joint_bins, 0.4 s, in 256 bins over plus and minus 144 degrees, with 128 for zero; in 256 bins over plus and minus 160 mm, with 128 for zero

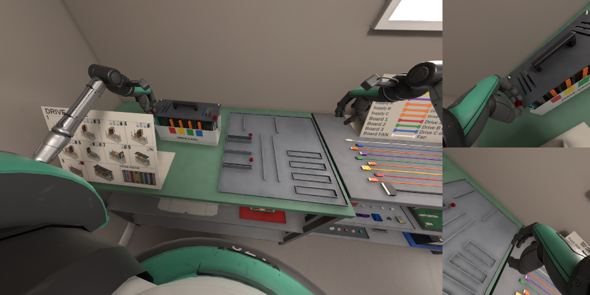R joints 51 38 -28 83 49 -79 3, 609 -274 236, 0 -1 -100, 96 27 -1, 28, tips 15 25 124, 24 68 125, 7 68 125, -10 40 66, -21 39 60. L joints 18 55 1 92 49 -72 7, 515 475 182, -1 2 -100, -99 -10 1, 9, tips 15 -33 124, 23 -57 125, 6 -58 125, -10 -40 61, -21 -40 55. Torso joints 368. Base. Head 17 49. Camera 85 23 572, 61 19 -77, 28 -96 -1

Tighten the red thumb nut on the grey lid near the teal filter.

128 128 128 128 128 128 128 73 128 128 128 128 128 128 128 128 128 128 128 128 128 128 128 145 126 120 105 151 116 74 0 128 128 128 128 128 128 128 128 128 128 128 126 128 127 126 128 128 128 128 128 128
